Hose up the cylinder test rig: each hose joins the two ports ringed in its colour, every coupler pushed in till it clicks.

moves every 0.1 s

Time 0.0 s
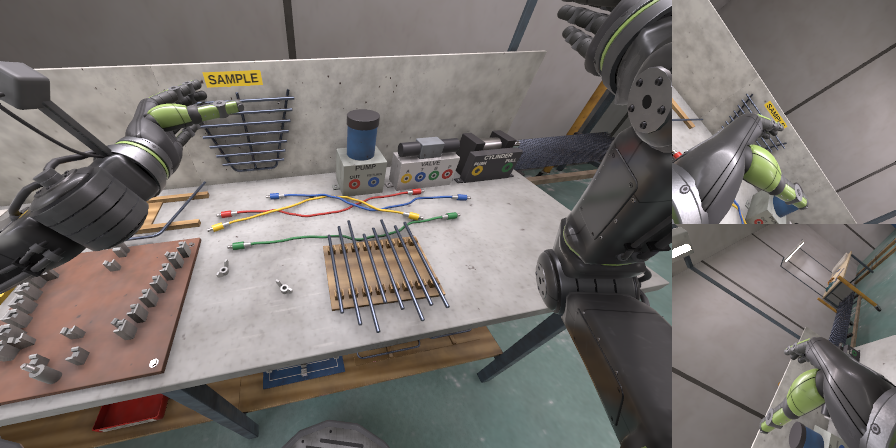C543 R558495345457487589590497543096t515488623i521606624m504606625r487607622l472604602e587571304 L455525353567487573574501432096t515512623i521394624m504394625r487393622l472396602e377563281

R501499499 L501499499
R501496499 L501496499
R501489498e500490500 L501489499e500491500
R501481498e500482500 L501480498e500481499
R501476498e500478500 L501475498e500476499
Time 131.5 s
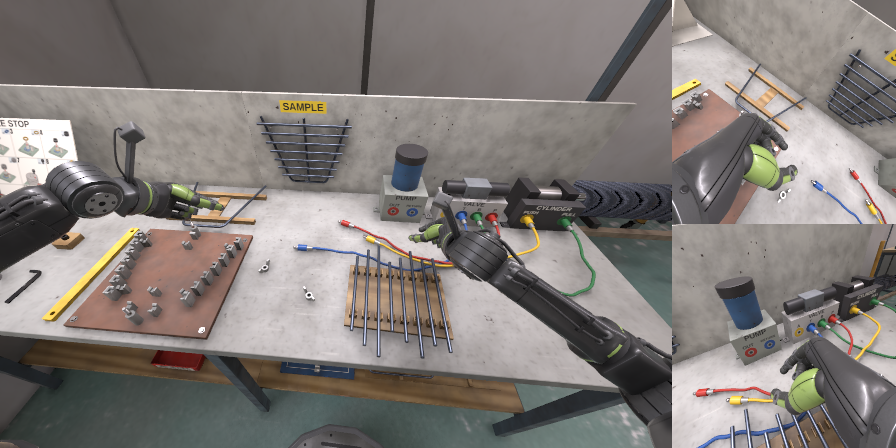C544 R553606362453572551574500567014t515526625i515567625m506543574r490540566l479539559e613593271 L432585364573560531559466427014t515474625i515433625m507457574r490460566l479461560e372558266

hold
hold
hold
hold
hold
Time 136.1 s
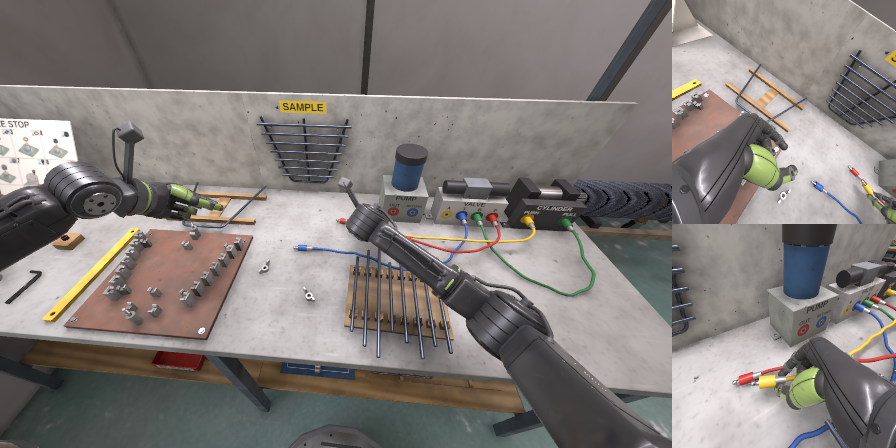C544 R519621387464581545582505557000t513537623i516560625m507544564r490541557l478541551e570594298 L432585364573560532560466427014t515474625i515433625m507457574r490460566l479461560e372558266

R515452504508507509500t504507498i501489497r499501499l500501499e512492503
R530456501508507510500t504509498i501488496m500501499r499501499e522495498
R542468499505510510500t505510497i502487495e525498494
R550478498502514509500t504509497i502489496r500501499e524499493
R553487496500514508500t502508497i501492497e524500491
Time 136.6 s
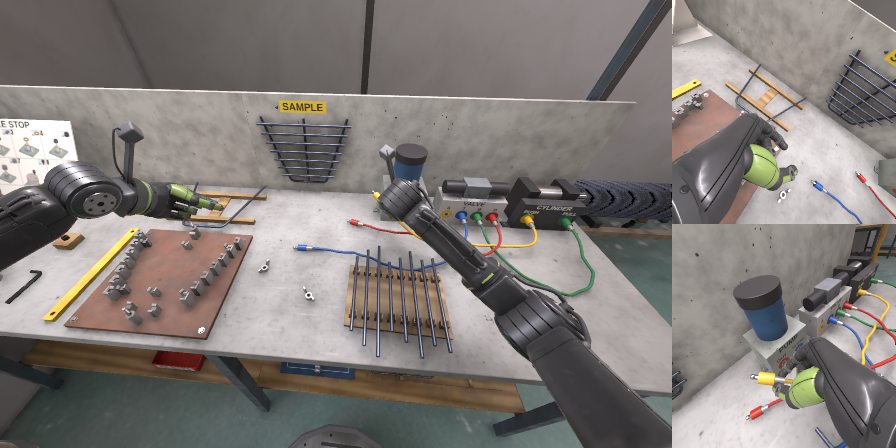C544 R538602389462570560590515541001t516536624i516558625m507545563r490542556l478542551e580592297 L432584364573560532560466427014t515474625i515433625m507457574r490460566l479461560e371558266

R555491495500513507500t501510497i501491497e525501488
R556496494500514507500t501511497i502490497r500501500e525503486
R556502492499514507500t501512496i502489496e523503486
R554509490495514505500e520501488
R551513489490513501500i502488496
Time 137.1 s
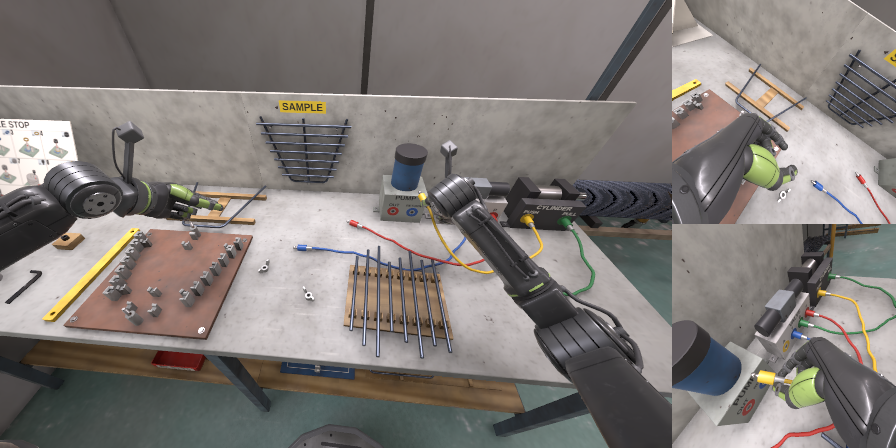C543 R567604385470570565595526516000t516537624i516558625m507545563r490543556l478542551e592593290 L432584364573560532560466427014t515474625i515433625m507457574r490460566l479461560e371558266

R546521488487512500500t500509497i501490497
R540524488486512500500t500508498i501492498
R533526491487511499500t499504499i500495499l500500501
R528525496490509499500t499505499i501494498m500500501r500499501
R519524503494505499500t499504499i501495498m500500502r500499502l501499502
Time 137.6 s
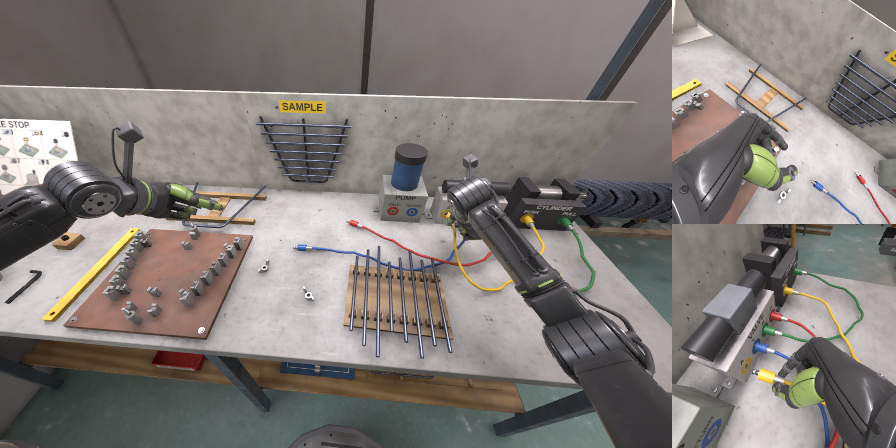C544 R586618381482583553596526492001t516536624i516558625m507545563r490543556l478542551e595592289 L432584364573560532560466427014t515474625i515433625m507457574r490460566l479461560e371558266

R511521507
R505512505t499506498i501495498m500499502
R502503501t499505498i501495499
hold
R501498499
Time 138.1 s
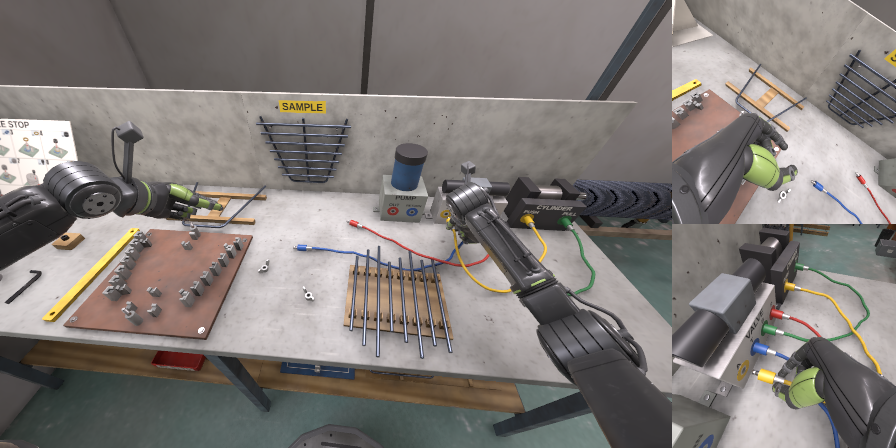C544 R587622383483583552596525491001t516536624i516559625m507544565r490542558l479541553e593593289 L432584364573560532560466427014t515474625i515433625m507457574r490460566l479461560e371558266

Rr500500501
Rl500500501
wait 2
R500499504
R500498509
R500498510e495492508
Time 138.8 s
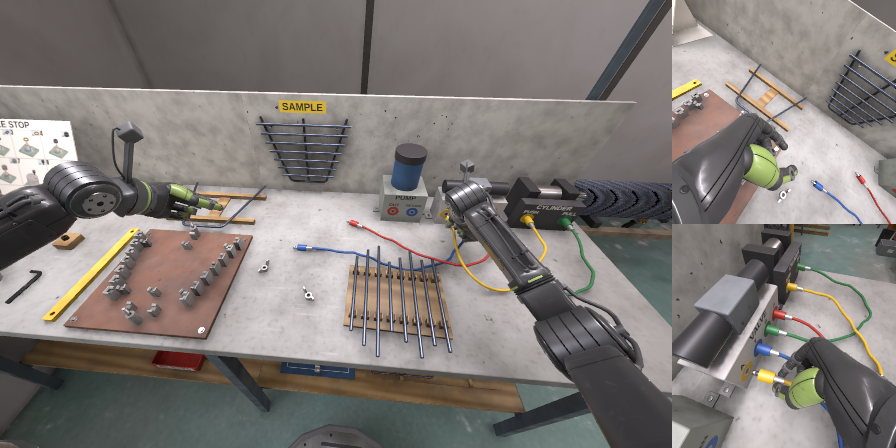C544 R587622386482583552596526491001t516536624i516559625m507544565r490542559l478541553e592592291 L432584364573560532560466427014t515474625i515433625m507457574r490460566l479461560e371558266

R501499507
R501499503
R501498501
R501498500
R501499500
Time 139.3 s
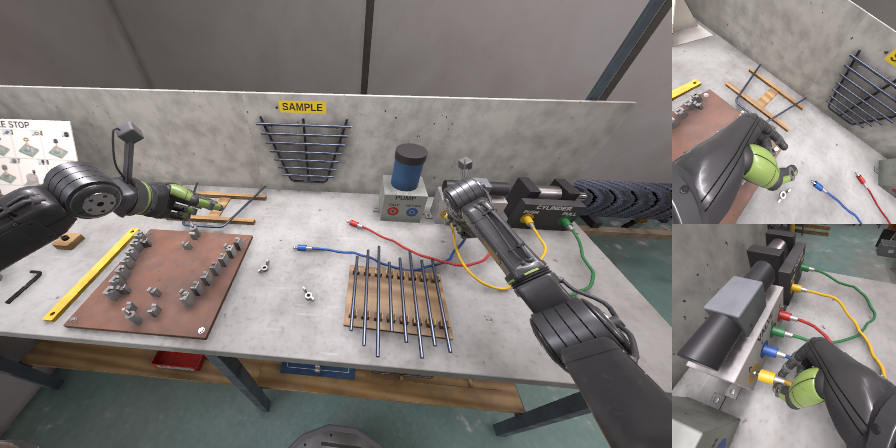C544 R587622388482583552596526491000t516536624i516559625m507544565r490542559l478541553e591590293 L432584364573560532560466427014t515474625i515433625m507457574r490460566l479461560e371558266

hold
hold
hold
R500499500t500508498i501491497r500500499
R500499501t500510497i501489496m500501499r500500498l500500499
R500499502t501511497m500501498l500500498
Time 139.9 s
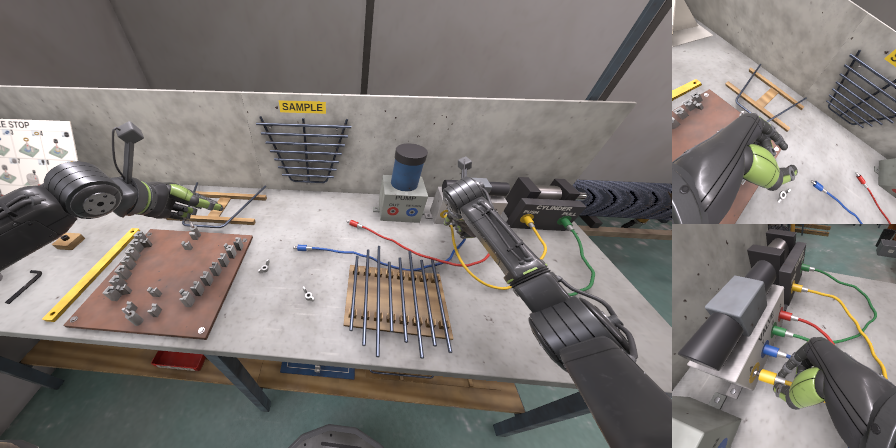C544 R587622388483583552596526491000t514536624i516558625m507544565r490542558l478541553e590590293 L432584364573560532560466427014t515474625i515433625m507457574r490460566l479461560e371558266

R500499503t501513496i502487495r500501498l500501498
R499498504500502500500t502515495i503484494
R499498505500503500500t503518494i503482493
R498498507499505501500t505520492i504480491
R496497509499507501500t505522491i504477490m500500499
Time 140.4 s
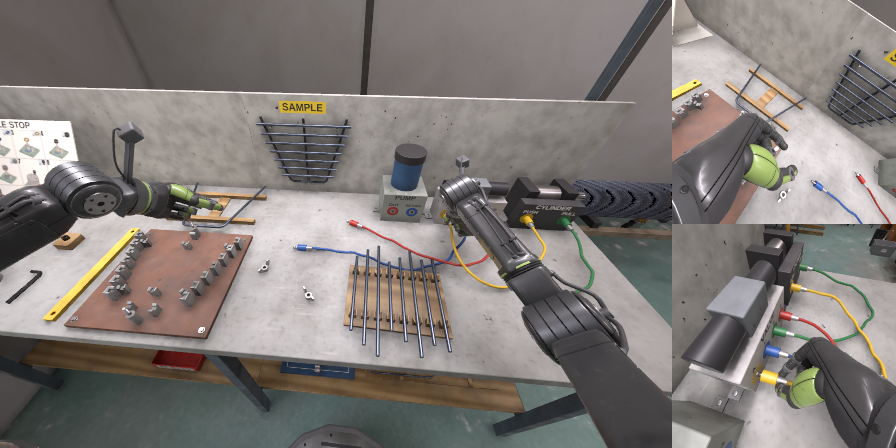C543 R587622390485584552596526486000t512537624i516558625m507545563r490543556l478542551e587588296 L432584365573560532560466427014t515474625i515433625m507457574r490460566l479461560e371558267

R495496511499505500500t506523491i504476489
R494496513t505522491
R494496514t505522491
R494496515
R494496515
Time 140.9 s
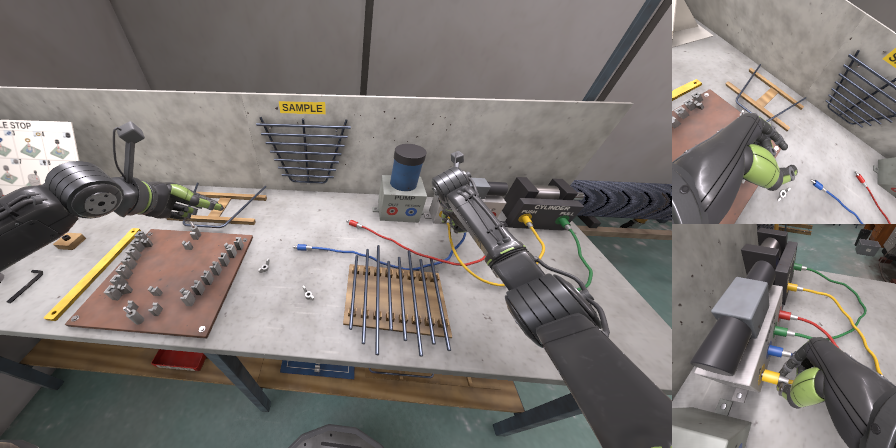C543 R586621394488586550595525480000t511540623i515561626m507545563r490543556l478542551e581585302 L432584365573560532560466427014t515474625i515433625m507457574r490460566l479461560e371558268

hold
hold
hold
R496498505
R498498501
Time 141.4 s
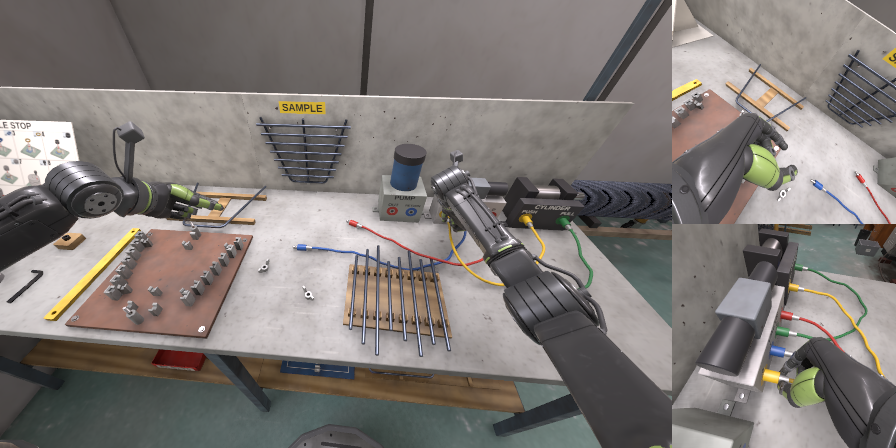C543 R586622394488586551595525480000t511542622i515562626m507545563r490543556l478542551e581585301 L432584365573560532560466427014t515474625i515433625m507457574r490460566l479461560e371558268

R500499497503496501500
R501500494503494501500
R503500494503493501500
R503500495502492500500
R503500496t504519492i504478491r499500499
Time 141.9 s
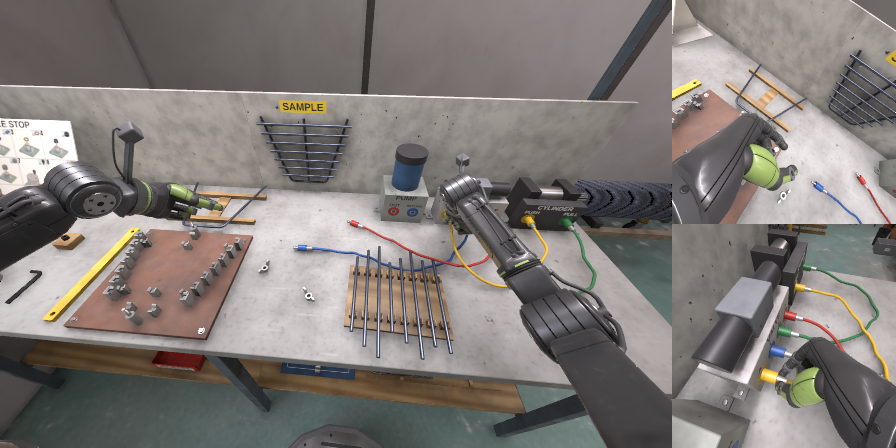C544 R587622391483583553596526490000t514539623i516560625m507545562r490543556l478542551e588589295 L432584364573560531560466427014t515474625i515433625m507457574r490460566l479461560e371558266

Rt503521490i504477490
Rt502523490i503476490
R501499498
Rt501517493i501481492
Rt500506498i499493498
R501499500t499499500i498501500
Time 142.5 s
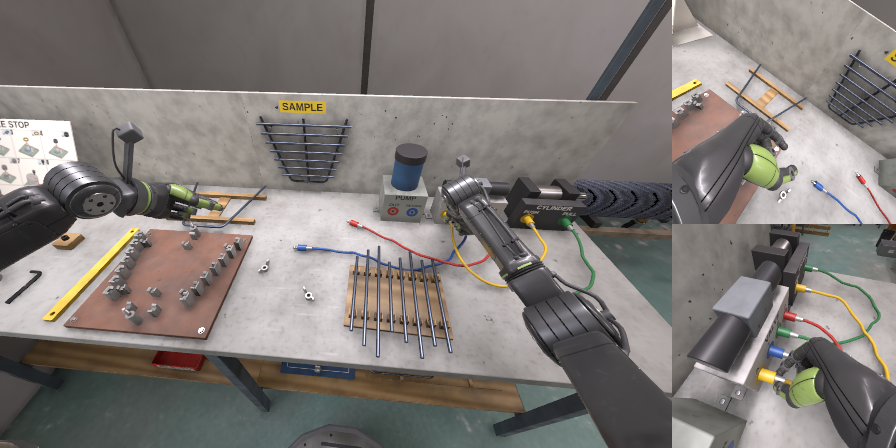C544 R587622391483583552596526491000t515537624i520559626m507545562r489543556l478542551e588589294 L432584364573560532560466427014t515474625i515433625m507457574r490460566l479461560e371558266

Rt499497500i498504500
R501498499501499500500t499496500i499506500
R501495495502495501500t500490500i499509499m500499505r500498504l501498503
R501491490503490501500i497505499m500499506r500499504l500499503
R500487486504486500500m499501507r501498507l501498505e525504481
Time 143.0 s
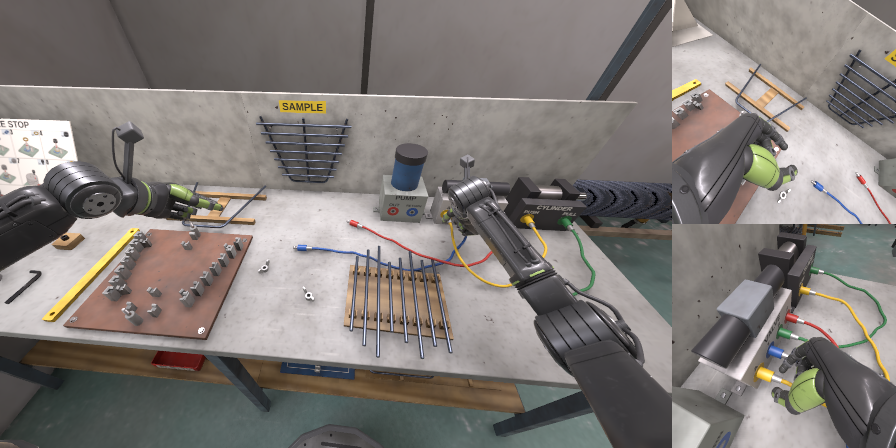C544 R587620388477582553597526502013t515528624i517568625m507544567r490542559l478541554e592591291 L432584364573560532560466427014t515474625i515433625m507457574r490460566l479461560e371558266

R498484485505483500500m499500506l500499502
R495483484506482501500m500500505r500500504l500500502
R491484485506482501500m500500502r500500502l500500502
R486486486506481501500i499499500m500500502r500500502
R481488488505481501500
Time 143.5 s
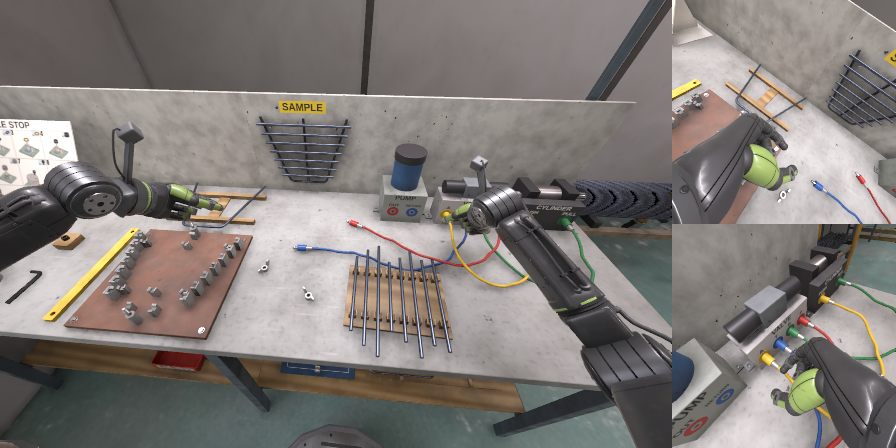C543 R581612381459576550590525537015t515526624i515568625m506544573r490541565l478540558e604592281 L432584364573560532560466427014t515474625i515433625m507457574r490460566l479461560e371558266

R477492491505482501500r500500502l501500501
R472495493506482501500m500500501l501500501
R464498495506481501500
R455499496506481501500m500500501l500500501e496504500
R450501496506481501500l500499501e492505504
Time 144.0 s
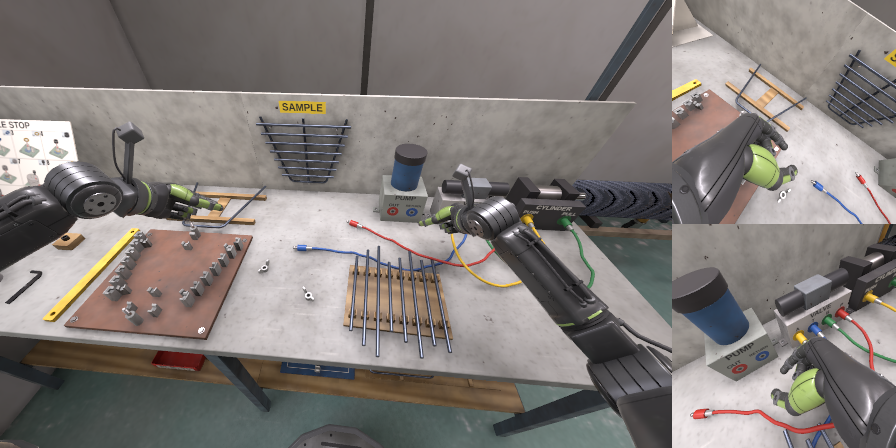C543 R561610378442571541571520567014t515526624i515568625m506543574r490541566l479540559e606595277 L432584364573560532560466427014t515474625i515433625m507457574r490460566l479461560e371558266

R449500496506482500500e490506506
R449501496506482500500
R450499497506482501500
R450500496506481501500
R450500496506481501500
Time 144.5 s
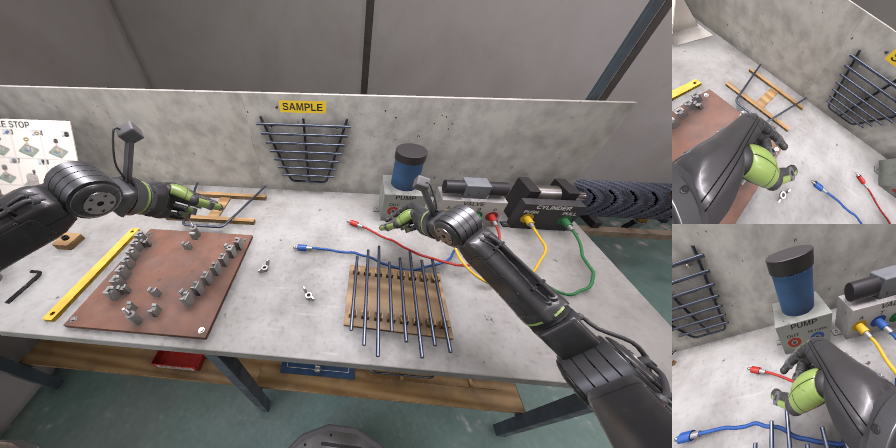C544 R533611376430567526544512589014t515526624i515567625m506543574r490541566l479539560e599598281 L432584364573560532560466427014t515474625i515433625m507457574r490460566l479461560e371558266

R450500496506482500500
R450500496506482500500e482498514
R454500497506482501500
R460501498505482501500
R463505498504485499500
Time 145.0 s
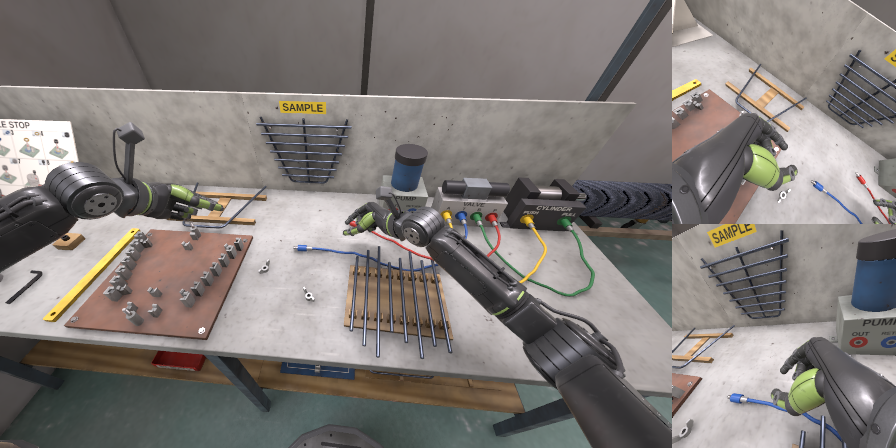C544 R507612374424565507512503599014t515526624i515567625m506543574r490541566l479539560e590598288 L432585364573560532560466427014t515474625i515433625m507457574r490460566l479461560e371558266

R463509498503489497500
R459517498502494494500
R457523498501498492500
R464523499500500492500
R475519499500501494500
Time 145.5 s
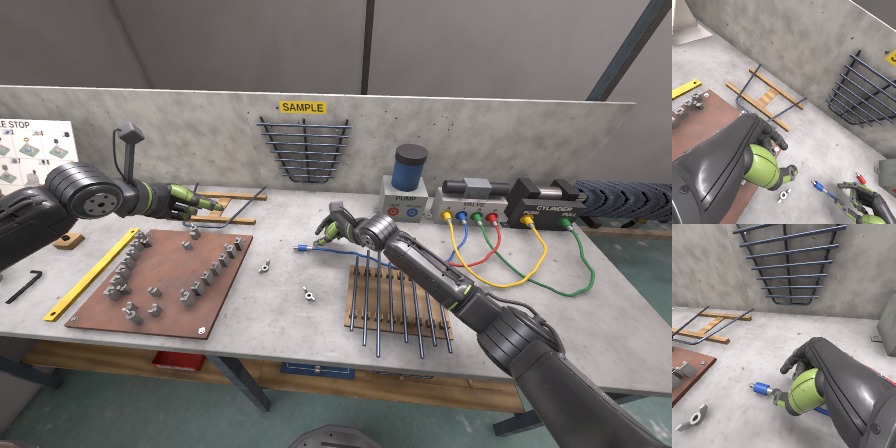C544 R487623374432573503504500600014t515526624i515567625m506543574r490541566l479539560e574599293 L432585364573560532560466427014t515474625i515433625m507457574r490460566l479461560e371558266

R488510499500501497500
hold
R502499499500500500500
hold
hold
R500498499
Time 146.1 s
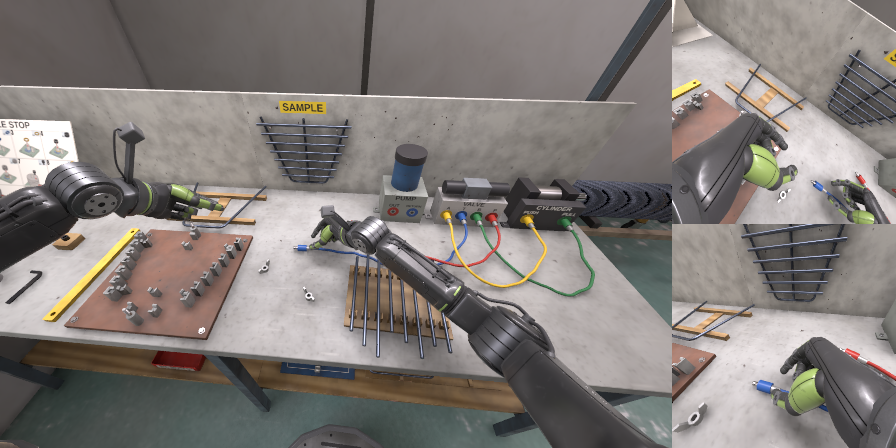C544 R485625374433574503504500600014t515526624i515567625m506543574r490541566l479539560e570600294 L432585364573560532560466427014t515474625i515433625m507457574r490460566l479461560e371558266

hold
hold
R498506497498501500500
R495514496497502500500t500504500i500496500
R494517496497501500500e493503500
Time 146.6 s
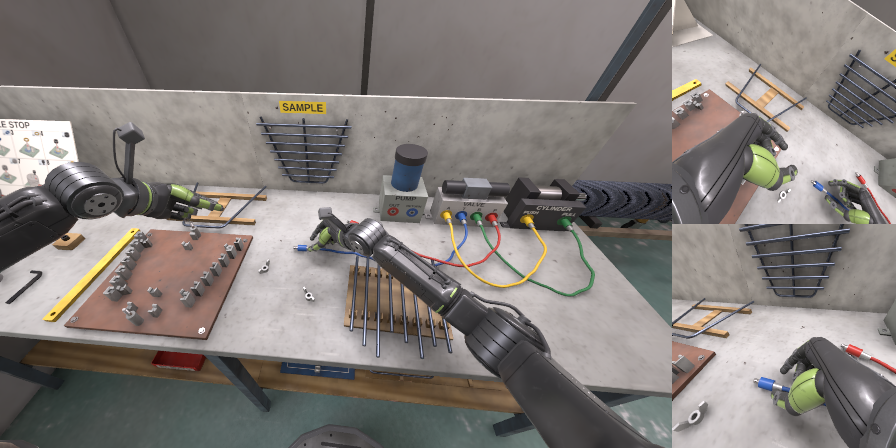C544 R484628373433574502506503600014t515527624i515567625m506543574r490541566l479539560e569601293 L432585364573560532560466427014t515474625i515433625m507457574r490460566l479461560e371558266

R495514498i500496500
R497508499t500503500i500496500
Rt500503500i500496500
Ri500496500
Rt500503500i500495500
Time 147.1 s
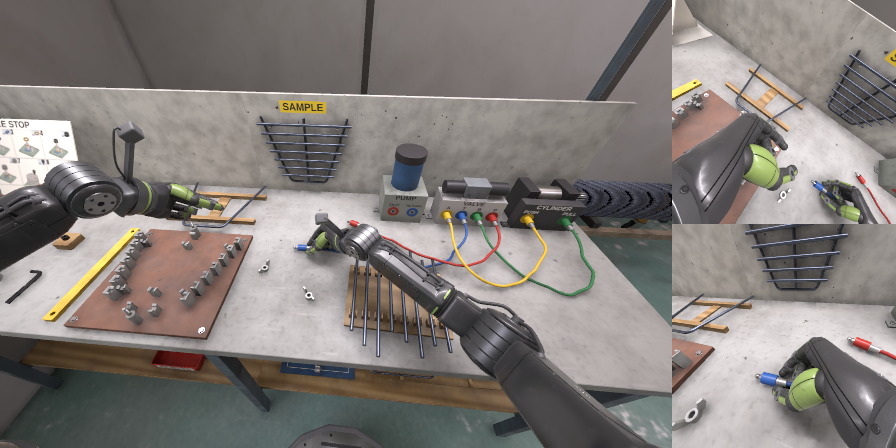C543 R482631373433574501506503600005t515532624i515561625m506544574r490541566l479539560e567601294 L432584364573560532560466427014t515474625i515433625m507457574r490460566l479461560e371558266

Rt500503500i501495500
Rt500503500i501495500
Rt500501500i500497499
Rt501506498i501493497m500500498r500500498l500501499
Rt501511496i502489495m500500497r500500497l501500497
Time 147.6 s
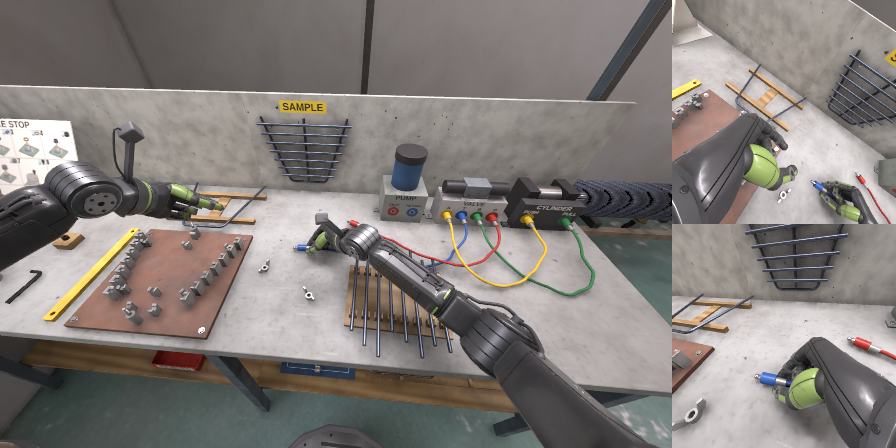C544 R482631373433574501506504600002t515533624i516558625m506544574r490541566l479539559e567601294 L432584364573560532560466427014t515474625i515433625m507457574r490460566l479461560e371558266

Rt501512496i502489496
R501499500m500500497r500500497l501501497
R502494508m500500497r500500497l501500497
R503488520m500500497
R506487534500501501500t500508498i501493498m500500497r500500497l500500498
